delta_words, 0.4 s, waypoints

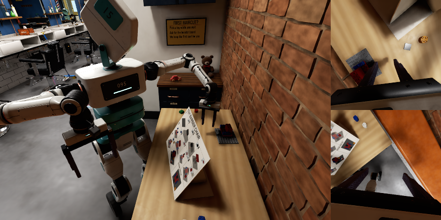R -275 501 450, 0 100 0, -79 0 -62, 128. L 256 724 965, -1 100 -5, -91 1 42, 58. Base. Camera 819, -2 53 85, 100 5 0

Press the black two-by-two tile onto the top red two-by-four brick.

R right 0 L left 116 down 39 away 8 tipnear 2 cw 19 tipleft 2 B500500500
